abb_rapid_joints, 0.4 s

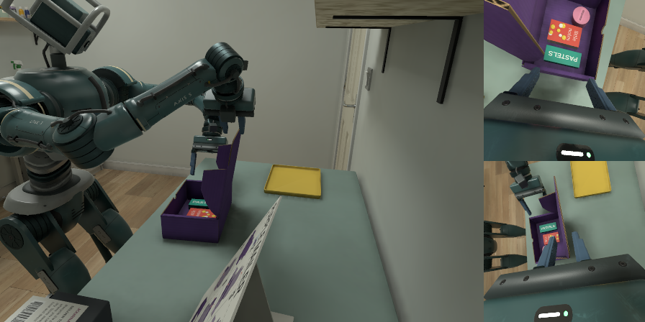R joints 89 24 -57 63 105 -96 -50, 562 -75 310, -5 61 -79, 100 8 0, 30. L joints 79 55 -88 112 100 -58 -33, 429 116 98, 4 -54 -84, -100 -8 1, 90. Torso joints 375. Base. Camera 742 -850 523, -19 92 -35, 98 21 2
T_ROB_R: MoveAbsJ [89.5,23.7,-57.5,62.8,105.3,-95.8,-50.1], vmax, fine, tool0;
T_ROB_R: g_MoveTo 30.3;
T_ROB_L: MoveAbsJ [79.5,54.5,-87.7,111.8,99.5,-58.3,-33.3], vmax, fine, tool0;
T_ROB_L: g_MoveTo 90.4;
Set_torso [375.1];
Set_base [0.0,0.0,0.0];

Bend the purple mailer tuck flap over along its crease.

T_ROB_R: MoveAbsJ [86.2,22.9,-58.1,65.8,103.5,-92.3,-48.8], vmax, fine, tool0;
T_ROB_L: MoveAbsJ [78.6,53.8,-88.2,111.9,98.2,-57.3,-32.6], vmax, fine, tool0;
Set_base [0.0,0.1,0.0];
